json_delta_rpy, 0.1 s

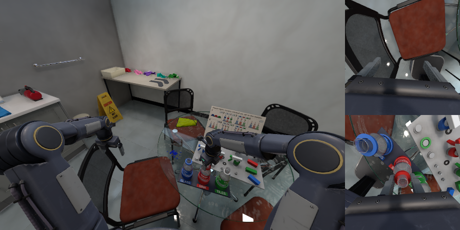R 447 -133 157, 0 -1 -100, 68 -73 1, 39. L 445 422 182, 0 0 -100, 0 -100 0, 110. Base. Camera 60 13 759, 81 11 -57, 13 -99 0

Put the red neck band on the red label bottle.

{"right": {"grip": 0.46}}
